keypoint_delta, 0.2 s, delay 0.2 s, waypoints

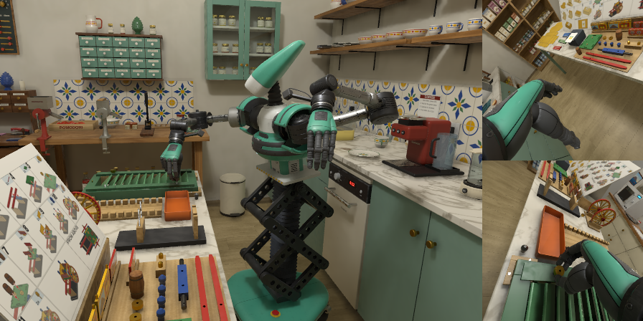R -260 428 1349, 3 100 -2, -19 -1 -98, 15, tips 15 32 124, 24 63 125, 6 60 125, -10 43 56, -22 42 51. L 202 236 923, -1 100 0, 20 1 98, 96, tips 15 12 123, 21 -106 124, 4 -106 125, -13 -107 122, -28 -104 102. Base. Camera 1366, 0 25 97, 100 -2 0

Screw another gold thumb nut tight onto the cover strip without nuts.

R499510500497499486502500514t502516495i498491497m500492497r500500500l500500500 L500500498500499503500501503 B500500500
